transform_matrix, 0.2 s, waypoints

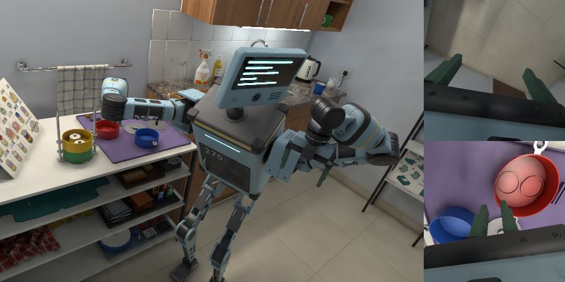R 137 -631 113, 0 1 -100, 10 -100 -1, 22. L 304 341 426, 0 0 -100, 0 100 0, 110. Base. Camera 1134 427 921, -78 -38 -50, -53 82 20
right matrix: 0.995 0.099 0.000 0.137 0.099 -0.995 0.009 -0.631 0.001 -0.009 -1.000 0.113; gripper: 0.022
left matrix: -1.000 0.001 -0.001 0.304 0.001 1.000 -0.001 0.341 0.001 -0.001 -1.000 0.426; gripper: 0.110
base: 0.000 0.000 0.000

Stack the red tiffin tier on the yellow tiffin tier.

right matrix: 0.995 0.099 -0.001 0.136 0.099 -0.995 0.005 -0.631 -0.001 -0.005 -1.000 0.096
left matrix: -1.000 0.000 -0.001 0.304 0.000 1.000 -0.002 0.342 0.001 -0.002 -1.000 0.425
